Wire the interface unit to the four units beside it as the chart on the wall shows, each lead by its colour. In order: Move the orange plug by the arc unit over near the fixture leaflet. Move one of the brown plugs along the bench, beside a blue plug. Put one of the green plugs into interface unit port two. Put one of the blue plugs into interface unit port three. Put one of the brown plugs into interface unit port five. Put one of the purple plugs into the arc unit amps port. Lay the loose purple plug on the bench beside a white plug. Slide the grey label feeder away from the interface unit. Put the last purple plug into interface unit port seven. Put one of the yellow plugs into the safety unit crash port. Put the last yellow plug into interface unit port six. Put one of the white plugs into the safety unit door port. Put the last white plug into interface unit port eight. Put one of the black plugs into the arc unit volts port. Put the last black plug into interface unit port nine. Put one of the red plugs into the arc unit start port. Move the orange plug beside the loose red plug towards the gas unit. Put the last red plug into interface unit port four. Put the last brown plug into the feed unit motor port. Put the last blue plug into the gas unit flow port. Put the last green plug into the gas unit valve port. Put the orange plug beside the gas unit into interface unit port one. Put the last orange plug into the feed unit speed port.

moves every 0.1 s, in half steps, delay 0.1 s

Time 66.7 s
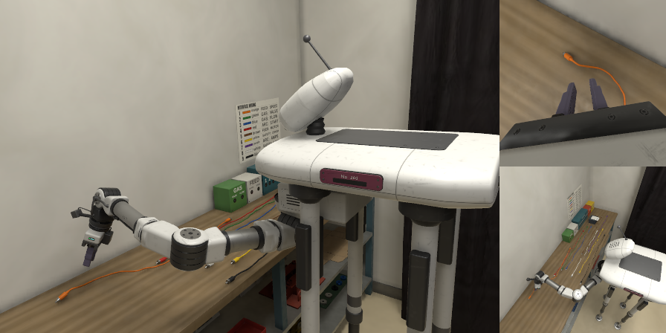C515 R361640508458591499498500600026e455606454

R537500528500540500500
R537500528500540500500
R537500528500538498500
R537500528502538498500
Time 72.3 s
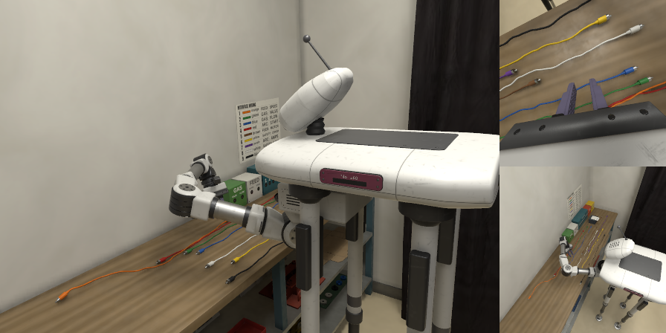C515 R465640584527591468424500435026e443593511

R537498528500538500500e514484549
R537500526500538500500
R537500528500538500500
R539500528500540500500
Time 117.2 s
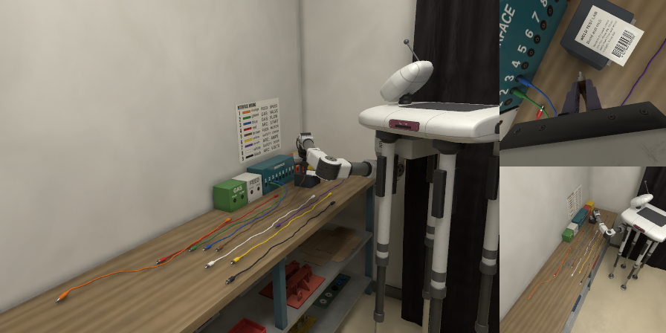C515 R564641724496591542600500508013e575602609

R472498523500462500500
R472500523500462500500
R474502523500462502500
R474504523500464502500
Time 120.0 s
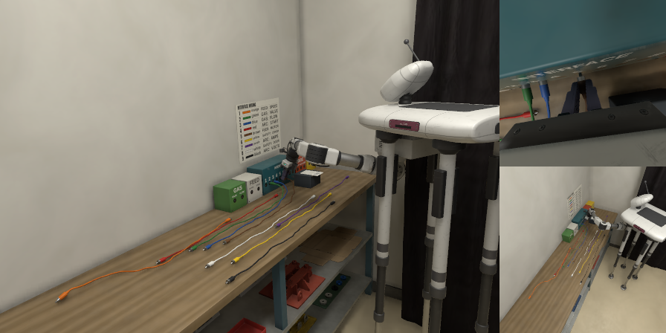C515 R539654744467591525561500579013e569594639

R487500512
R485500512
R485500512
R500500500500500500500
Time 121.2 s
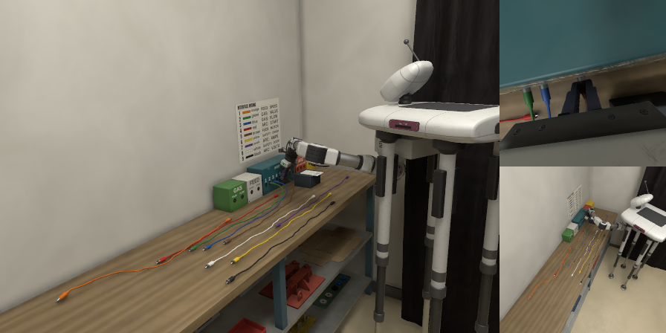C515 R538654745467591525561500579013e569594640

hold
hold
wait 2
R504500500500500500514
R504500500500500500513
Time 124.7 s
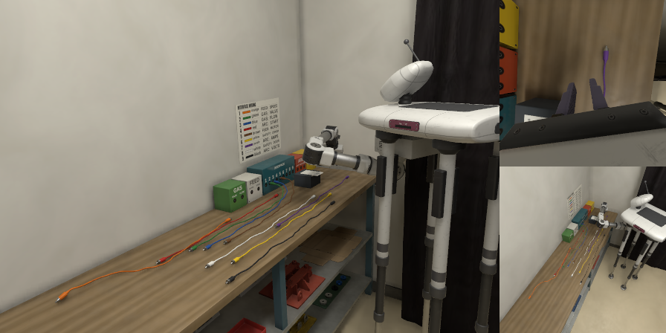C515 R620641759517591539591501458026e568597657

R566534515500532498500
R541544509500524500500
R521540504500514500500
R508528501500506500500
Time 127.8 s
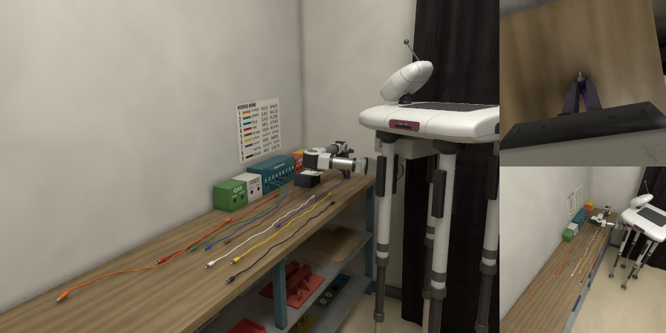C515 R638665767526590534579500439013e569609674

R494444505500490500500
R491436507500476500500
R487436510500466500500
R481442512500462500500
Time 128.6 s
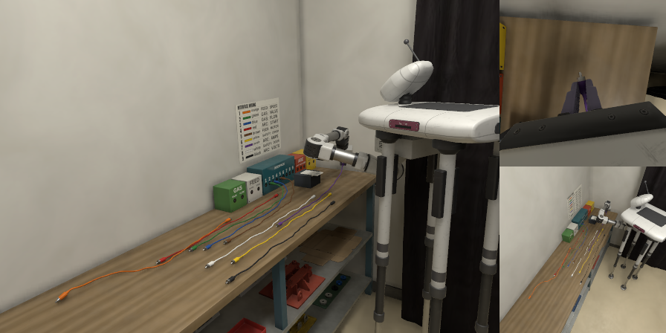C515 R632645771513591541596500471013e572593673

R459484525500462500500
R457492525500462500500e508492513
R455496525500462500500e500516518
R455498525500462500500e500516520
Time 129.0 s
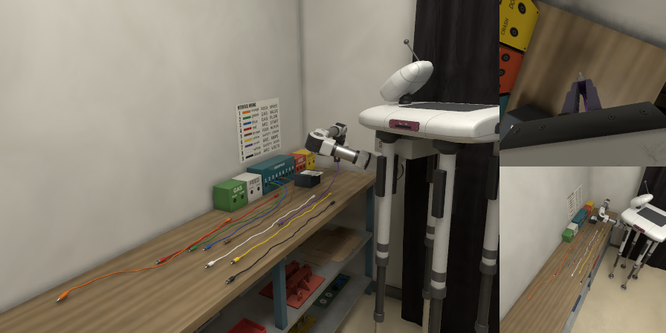C515 R623641776500591542600500499013e574588674

R455498525500460502500e506500519
R457500525500460502500e510490519
R456500523500462500500e512488519
R455500525500462500500
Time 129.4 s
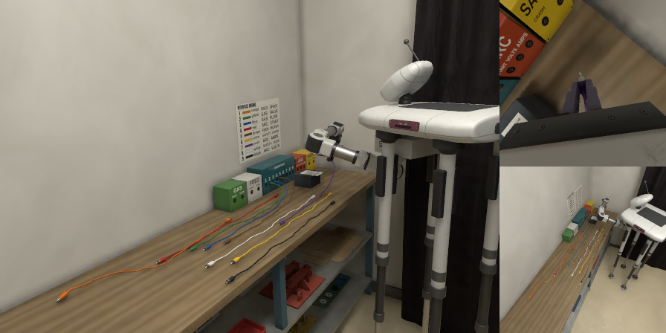C515 R613641781488591540596500528013e575590679

R453500526500462502500
R453502526500462502500
R451506528502462500500
R451510528502462500500
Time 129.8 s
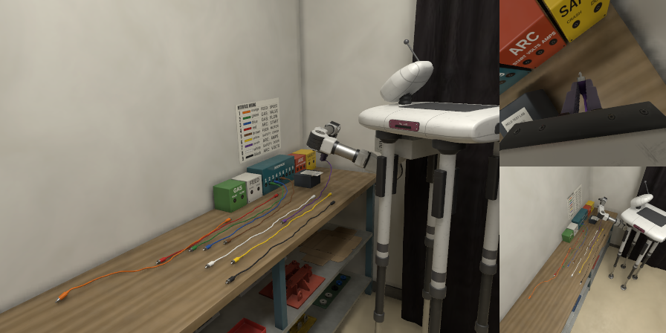C515 R603641787477591535584501554013e578587684

R451520528500462500500
R453532528500462502500
R457544527500470502500
R467552524
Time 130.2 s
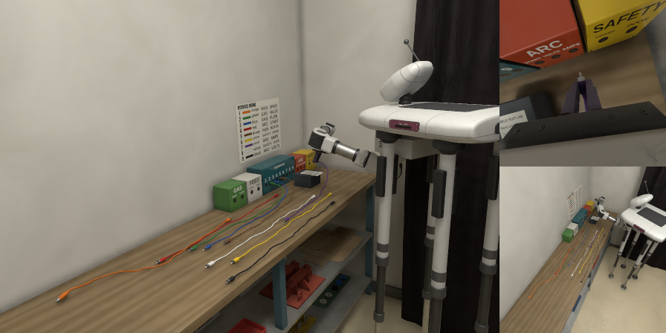C515 R593645793468591528566500575013e581589691

R474544519
R482524514
R487508510
hold
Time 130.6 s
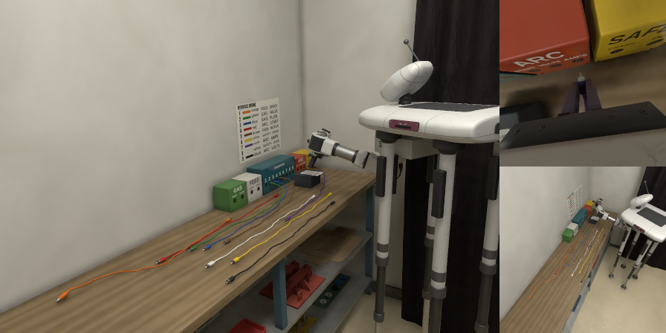C515 R587654797466590526561501579013e582594695

R498500502
hold
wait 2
R498500500
R494500505
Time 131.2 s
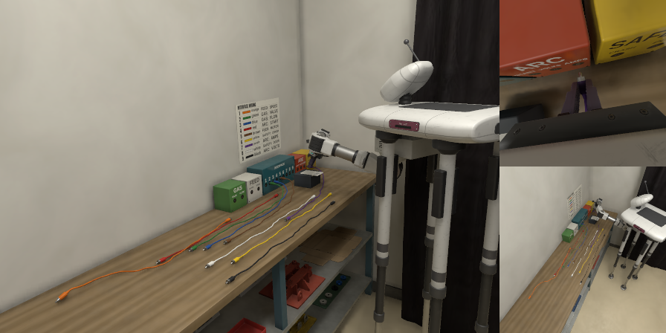C515 R586654798466590526562501579013e582594695

R491500507
R491500507500500498500
R491500507
R493500507
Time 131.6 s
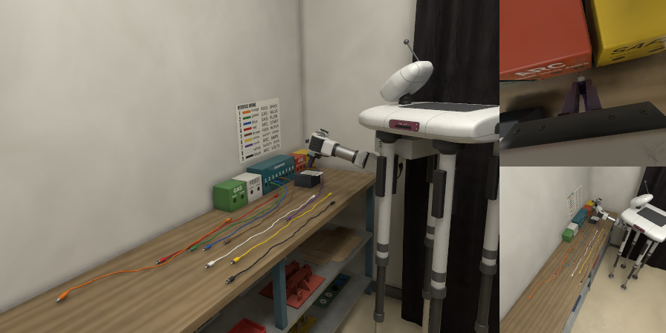C515 R584654799466591526562500579013e582595696

R493500507
R491498507
R489500507
R489500509
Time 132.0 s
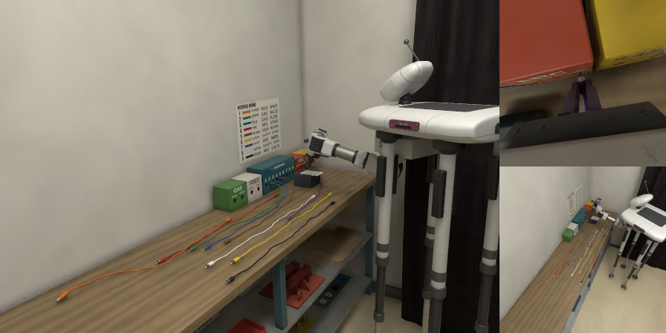C515 R583654800467591526562500579013e582596697

R487500510
R485500512
R483500512
R485500512
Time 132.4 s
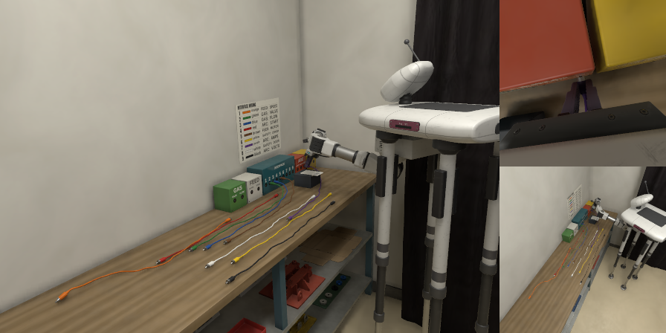C515 R581654801467591525561500579013e583596698

R500502500500500500500
R498502500502500502500
hold
hold
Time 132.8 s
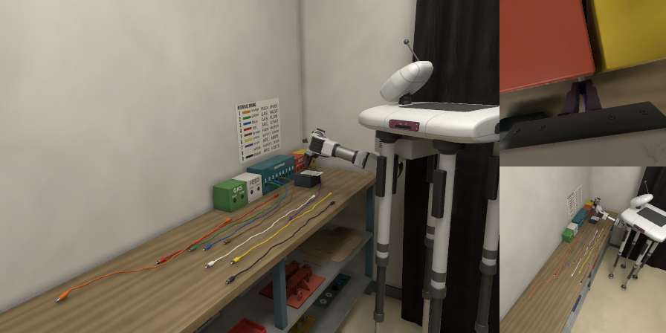C515 R581654801467591525562500579013e583596698

hold
hold
R500500500502498502500
R500500498
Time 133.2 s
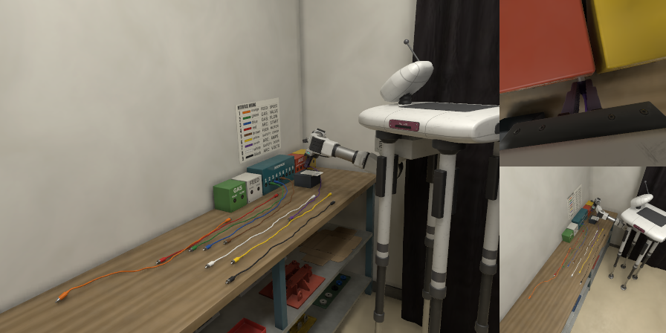C515 R581654801467591525561500579013e583596697

R502500498
hold
hold
hold
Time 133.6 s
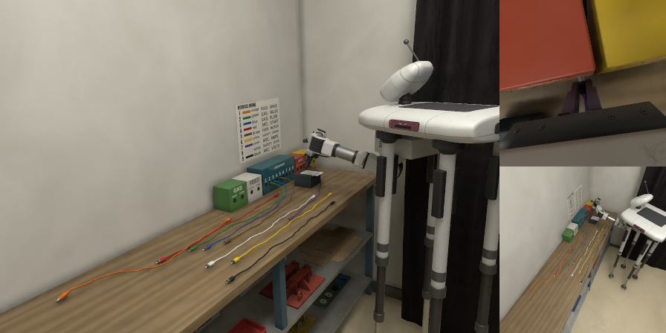C515 R581654801466590526561500579013e583596697

hold
hold
hold
hold
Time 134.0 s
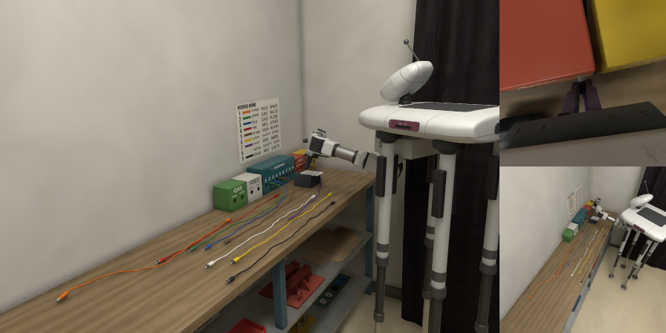C515 R581654801466590526561500579013e583596697

hold
hold
hold
hold
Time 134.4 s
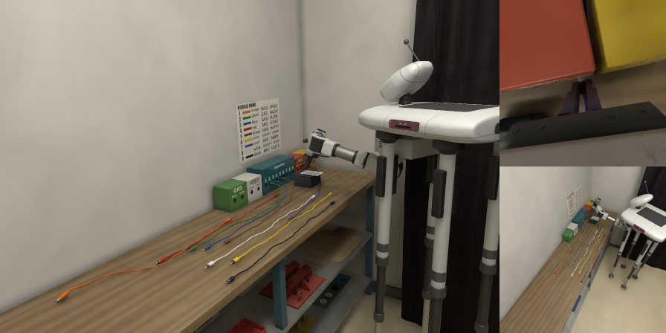C515 R581654801466590526561500579013e583596697

hold
hold
hold
hold
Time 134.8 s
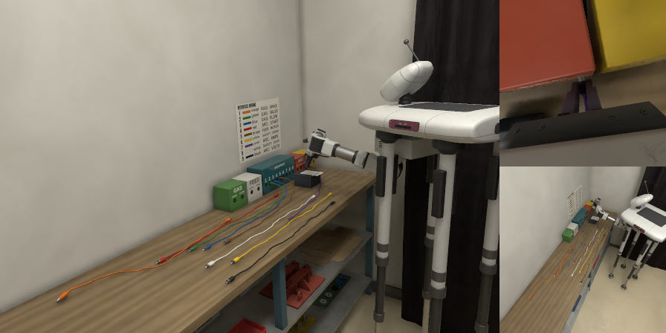C515 R581654801466590526561500579013e583596697

hold
hold
R502500498498500500515
R502500498498500500512
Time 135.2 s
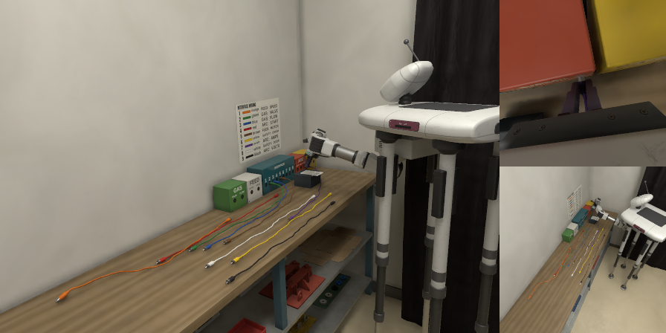C515 R581654801466590526561500579013e583596697

hold
hold
R500498500
R504480496
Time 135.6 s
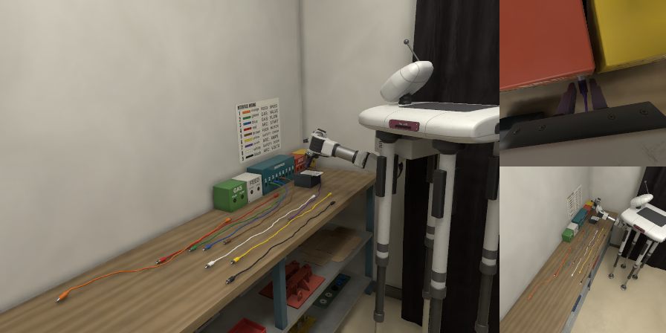C515 R582654801466591525561501579025e583596697

R509458489
R506442463500494500500
R496442434500484500500
R482458412500478500500e468484433
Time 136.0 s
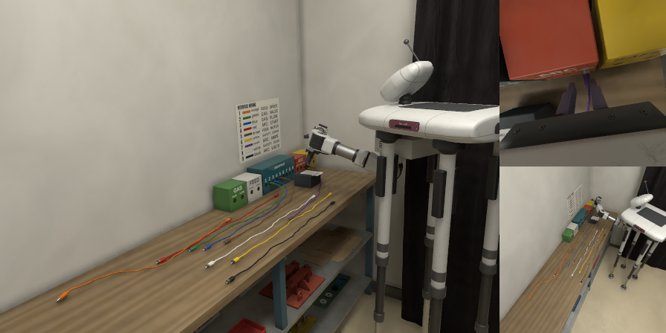C515 R582645796465590525559500581025e582591694

R472480399500474498500e461502424
R466494393500472498500e464498418
R463498390498470500500
R463500390498470500500
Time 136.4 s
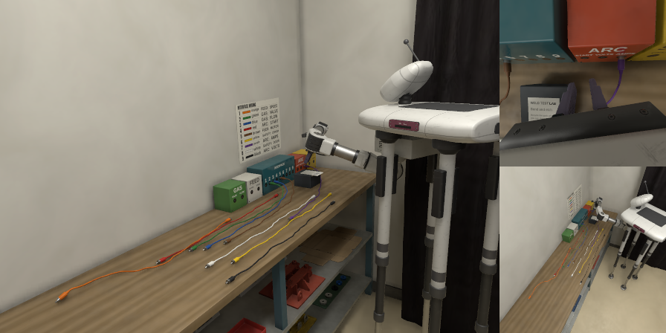C515 R576640775462590518542500591025e576589678

R463502390498468500500e476510416
R463502390498466500500e476522418
R461502390498466500500e484512415
R461500390500466500500
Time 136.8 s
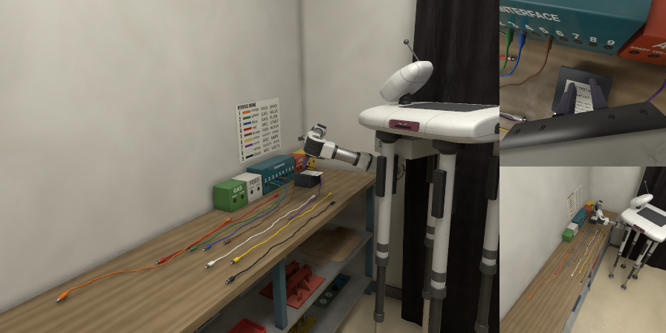C515 R569640751458590509520500598025e571589661

R463500390500466498500
R463500390498466498500
R463500390498466500500
R463500390498466500500
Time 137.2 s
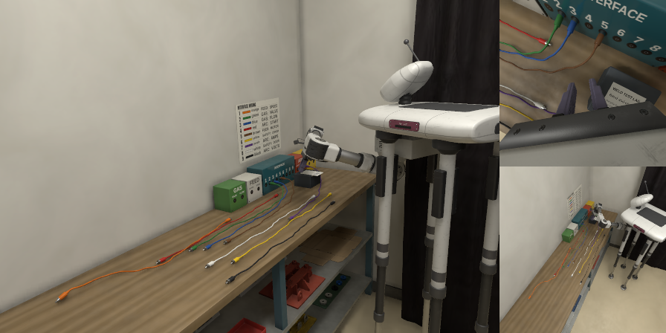C515 R561640728458591498496500600025e570589642

R465500389498466500500
R465500391500466500500
R464500393500466500500
R463500391498468500500e533488424
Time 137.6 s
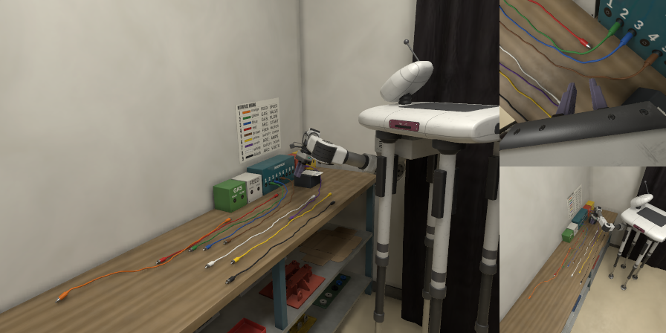C515 R552640702459590487468499595025e576588619

R463500391498468500500e538488425
R466500393500470500500
R466500393500472500500
R464500393498472500500
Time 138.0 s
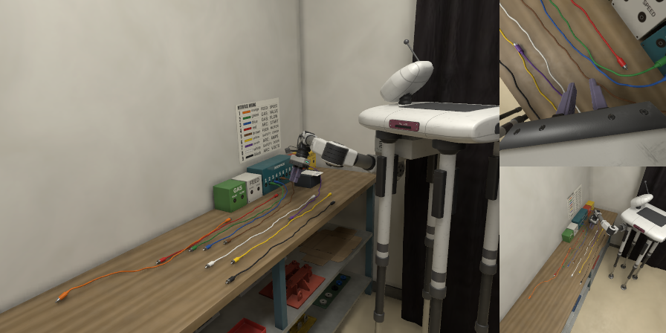C515 R545640682463590479450499587025e582587607

R464500393498474500500
R472500411500478500500
R478498434500484500500
R488498463
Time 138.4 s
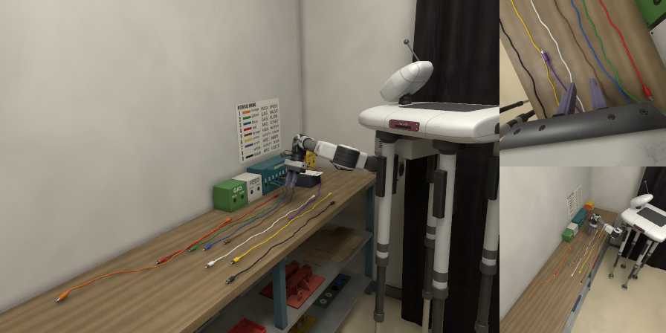C515 R539640661467590473436500577025e590588594

R494500487
hold
hold
hold
B498496508
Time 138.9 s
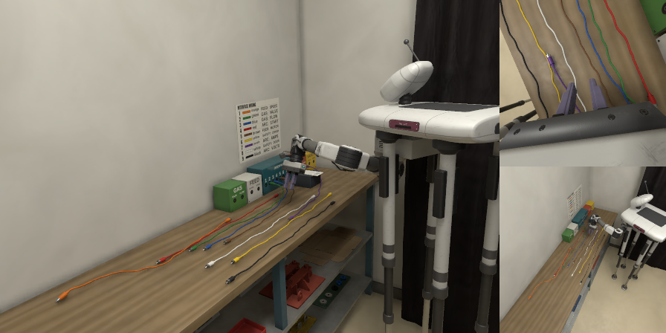C515 R537640658468590472435500576025e592588591

B496489524
R502498500500498500500 B493480541
B491475551
B491475552
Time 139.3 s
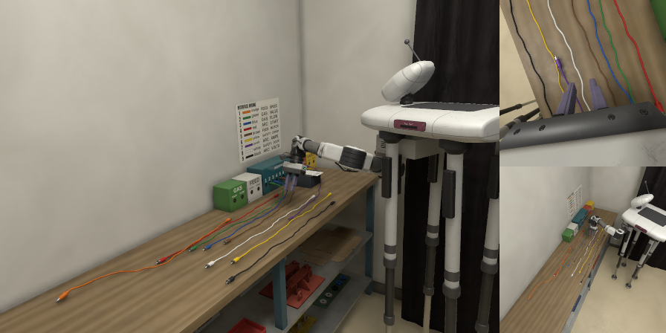C515 R538640650470590470429500571025e597588587

B493480542
B496488525
hold
hold
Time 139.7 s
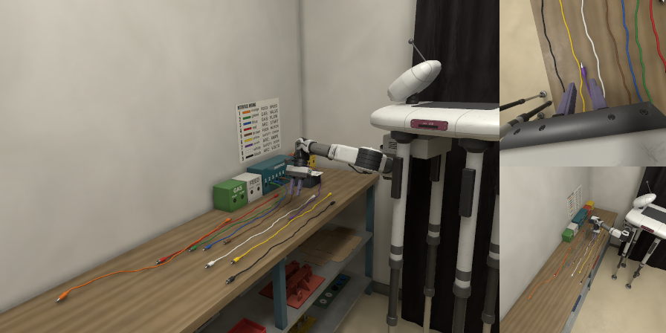C515 R542640633474590466421500561025e608588577

hold
hold
hold
hold
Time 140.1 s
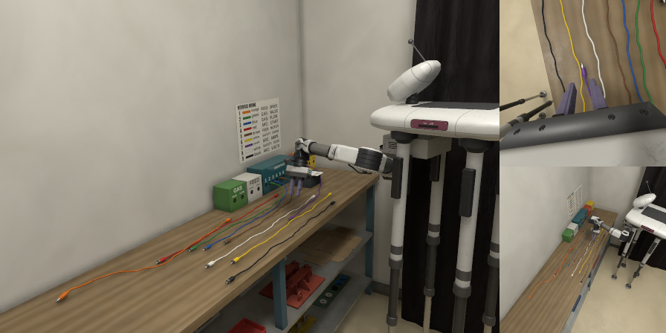C515 R541640633474590466421500562025e607588577

R493522491
R486546482500498500500
R479572474
R475584473502496500500
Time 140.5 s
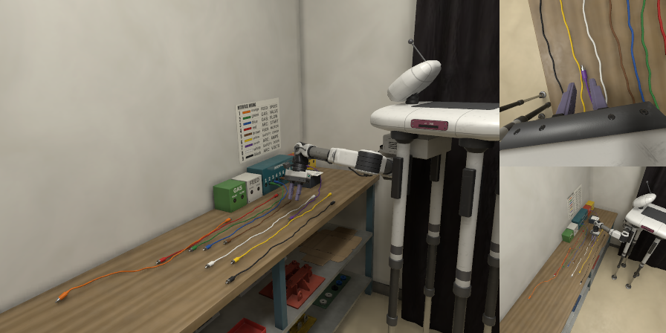C515 R539646630474590466421500561025e607590577

R481578476
R488562485
R495542493
R498528498
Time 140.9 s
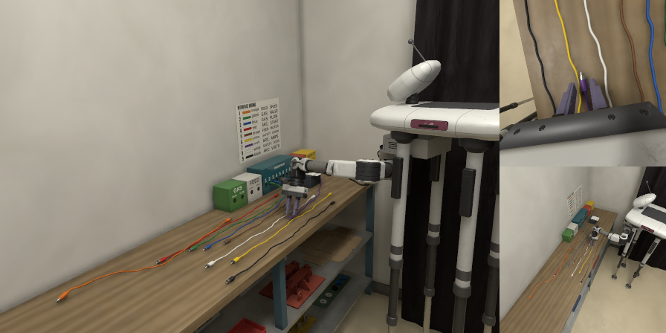C515 R536662626475591466420500560025e606599575

R500516500
R500508500
hold
R500502500
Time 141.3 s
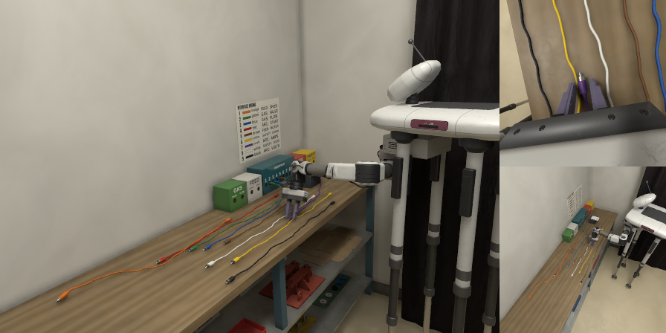C515 R536664626475591466420500560025e606600574

hold
hold
R500502500500500500474
hold
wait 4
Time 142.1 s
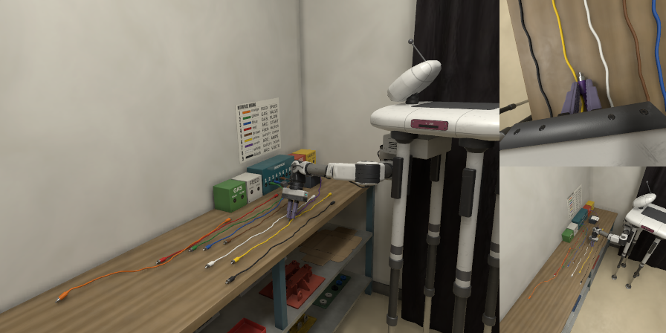C515 R536664626475591466420500560013e606600574

hold
R500502500
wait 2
R498476502
R495448507500502500500
R494422515500512500500
R493410527500522500500
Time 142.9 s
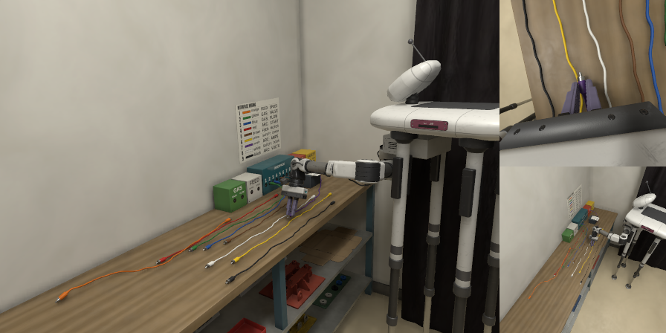C515 R535659627474591466420500560013e606598575

R498416555500530500500
R503434582500532500500
R507462600500534500500
R511484610500536500500
